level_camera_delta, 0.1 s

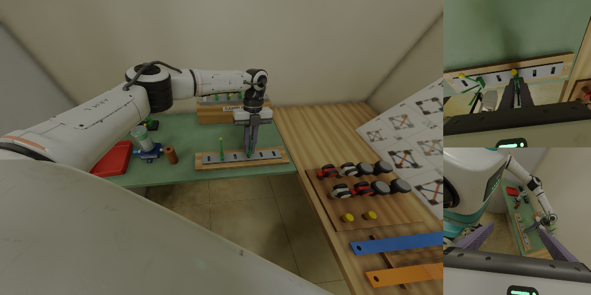R 258 115 26, -66 57 49, 30 -39 87, 128. L 111 470 361, 3 94 -34, 100 0 9, 13. Base. Head 24 51. Camera 531, 0 78 62, 100 0 0

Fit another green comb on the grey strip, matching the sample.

L500505500500500500487 B500500500
